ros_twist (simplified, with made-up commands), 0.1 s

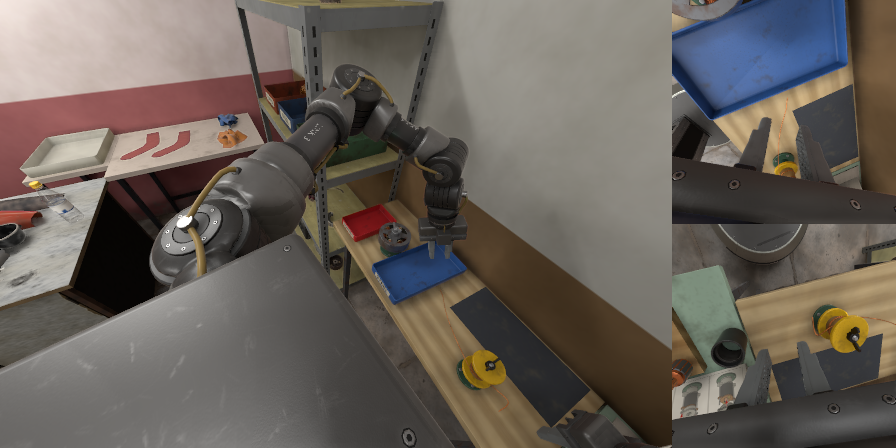R 393 -156 1003, 9 15 -99, 12 98 16, 30. L 553 216 1001, 10 -25 -96, 72 -65 25, 30. Base. Camera 94 67 1533, 38 57 -73, 83 -55 0

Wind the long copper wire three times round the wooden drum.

right_twist: {linear: {x: -0.002, y: 0.005, z: 0.000}, angular: {x: 0.00, y: 0.00, z: 0.00}}
right_gripper: {position: 0.030}
left_twist: {linear: {x: 0.000, y: 0.009, z: 0.001}, angular: {x: 0.00, y: 0.00, z: 0.00}}
left_gripper: {position: 0.030}
cmd_vel: {linear: {x: 0.000, y: 0.000}, angular: {z: 0.00}}
